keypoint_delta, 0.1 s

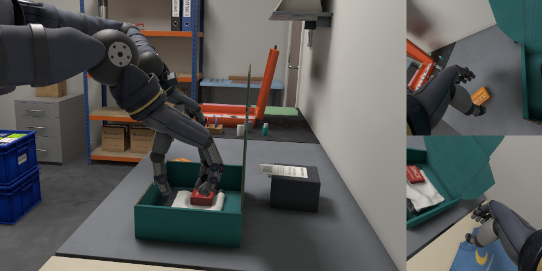R -25 225 578, 0 100 0, 95 0 30, 40, tips 15 19 124, 21 74 126, 4 75 125, -12 75 121, -27 77 109. L -39 272 1081, 0 100 0, -87 0 -50, 78, tips 15 0 124, 21 -93 125, 4 -94 126, -12 -94 121, -27 -95 107. Base. Camera 386, 1 24 97, 100 -3 0

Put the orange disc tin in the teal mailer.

R500500500505500501496500499t500500500i500500500m500500500r499499501l500500500 L491510536502500487495501514t500500500i500499500m500500500r500499500l499500500 B500500500
